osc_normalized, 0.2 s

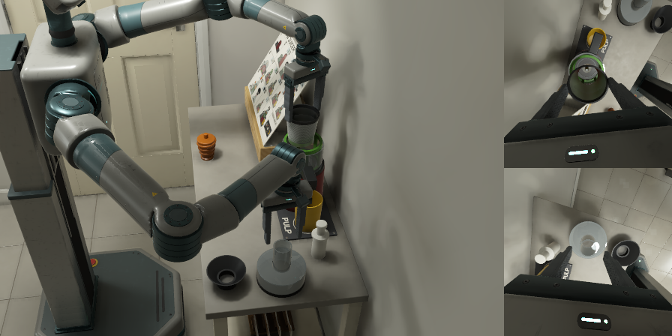R 587 -387 176, 0 0 -100, -99 -13 0, 78. L 703 -58 348, -1 0 -100, -89 -46 1, 99. Base. Camera 354 -1388 1242, 11 77 -63, 99 -14 0

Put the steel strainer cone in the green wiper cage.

[0.000, 0.000, 0.000, 0.000, 0.000, 0.000, -0.22, 0.003, -0.012, -0.084, 0.000, 0.000, 0.000, -0.39, 0.000, 0.000, 0.000]
